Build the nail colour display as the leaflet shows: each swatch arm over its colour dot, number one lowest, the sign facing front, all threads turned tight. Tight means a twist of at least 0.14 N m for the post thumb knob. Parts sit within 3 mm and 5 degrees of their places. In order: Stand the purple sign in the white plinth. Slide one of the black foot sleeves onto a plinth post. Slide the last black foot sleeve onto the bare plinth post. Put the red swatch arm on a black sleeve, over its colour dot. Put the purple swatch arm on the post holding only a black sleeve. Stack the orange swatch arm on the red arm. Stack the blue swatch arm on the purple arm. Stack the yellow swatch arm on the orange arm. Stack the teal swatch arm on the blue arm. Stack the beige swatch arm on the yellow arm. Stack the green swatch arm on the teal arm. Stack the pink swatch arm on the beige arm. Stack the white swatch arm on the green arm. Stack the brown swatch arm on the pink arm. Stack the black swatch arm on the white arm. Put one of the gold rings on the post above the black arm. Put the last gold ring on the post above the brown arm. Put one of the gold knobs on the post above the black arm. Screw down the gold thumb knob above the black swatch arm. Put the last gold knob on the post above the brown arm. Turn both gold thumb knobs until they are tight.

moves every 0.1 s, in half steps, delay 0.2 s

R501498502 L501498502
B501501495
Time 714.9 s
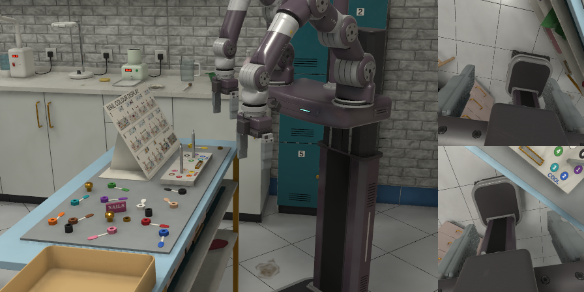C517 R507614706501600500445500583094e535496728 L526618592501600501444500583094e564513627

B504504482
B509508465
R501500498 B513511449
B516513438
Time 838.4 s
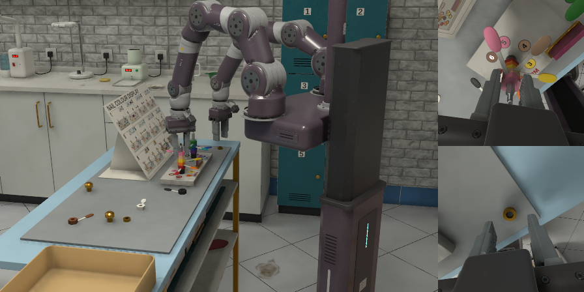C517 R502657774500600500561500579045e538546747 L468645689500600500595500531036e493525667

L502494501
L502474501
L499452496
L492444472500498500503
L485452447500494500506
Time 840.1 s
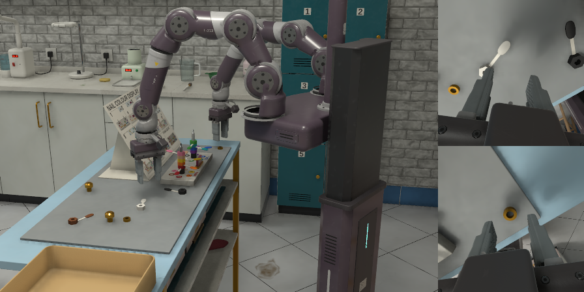C517 R502657774500600500561500579045e538546747 L445651635501600501588498548046e474532632

L494520484498498501500
L499506496
hold
hold
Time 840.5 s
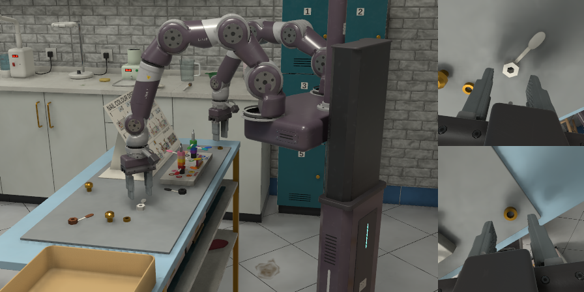C517 R502657774500600500561500579045e538546747 L441657628501600501586499550046e471536629

hold
hold
L502518501499502502491
L502536501499502502490
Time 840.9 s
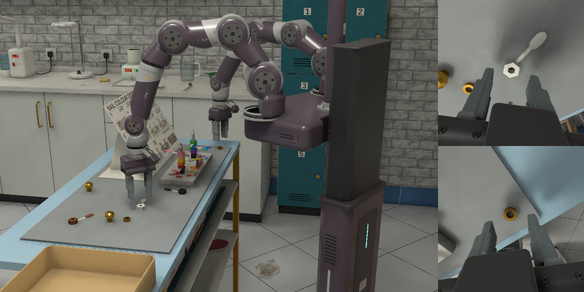C517 R502657774500600500561500579045e538546747 L441657628501600500586499550046e471536629

L504542501499502502500
L502534499
L502522499
L504510499
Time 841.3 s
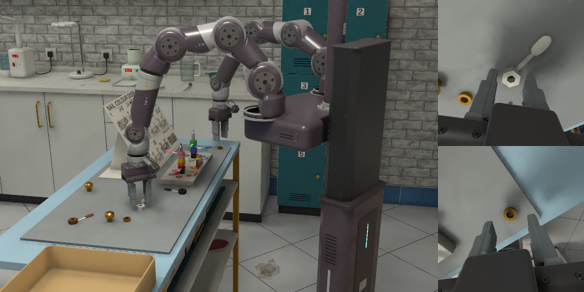C517 R502657774500600500561500579045e538546747 L441665628500600500587500549036e469543629

L502502501
hold
hold
L504498501500500500482
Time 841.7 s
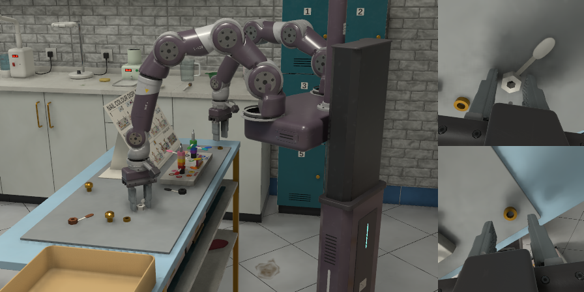C517 R502657774500600500561500579045e538546747 L441667628499600500587501549036e468545629

hold
hold
hold
hold
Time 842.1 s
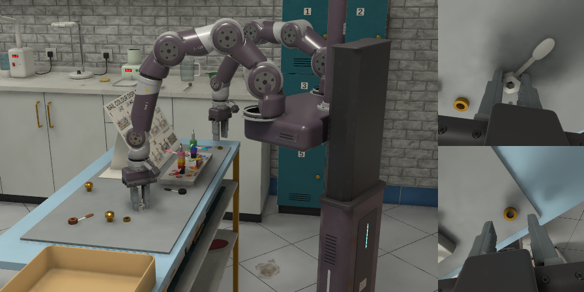C517 R502657774500600500561500579045e538546747 L442667628500600500587500549023e468545629

L502498499500500500494
hold
hold
L502496501
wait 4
L504496501
hold
L502498501
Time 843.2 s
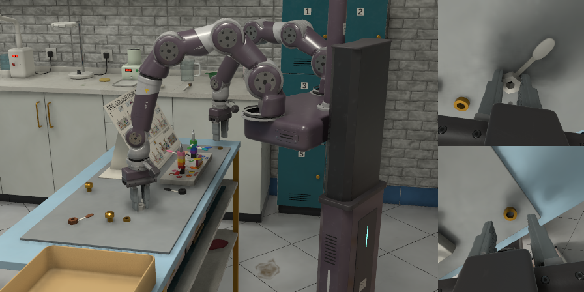C517 R502657774500600500561500579045e538546747 L442667628500600500587500549023e468544629

hold
L503486503
L506462508500496500500
L512444529500486500500
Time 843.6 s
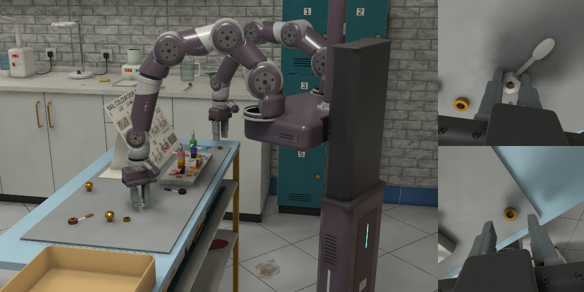C517 R502657774500600500561500579045e538546747 L442666628500600500587500549023e469544629

L524436557500470500500
L533434583502456501500
L538434595502450499500
L539436599503448497500
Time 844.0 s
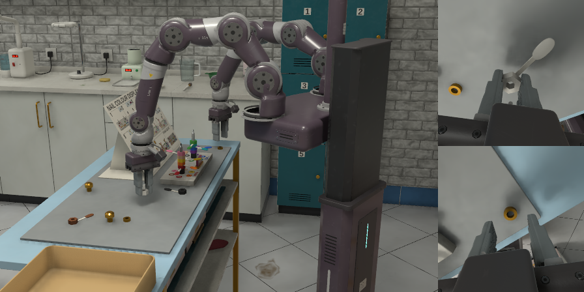C517 R502657774500600500561500579045e538546747 L445654639498600499576502565023e475532637

L538438601502448499500
L538438601502446499500
L540438602502446499500
L542442604503444497500
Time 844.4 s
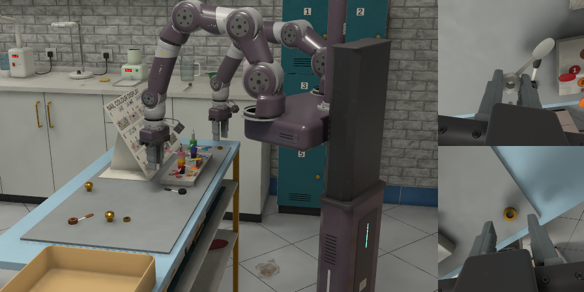C517 R502657774500600500561500579045e538546747 L452641660499600499546502589023e485521649

L541452606505444497500
L540460610504442499500
L541470613502440499500
L544480618502438499500
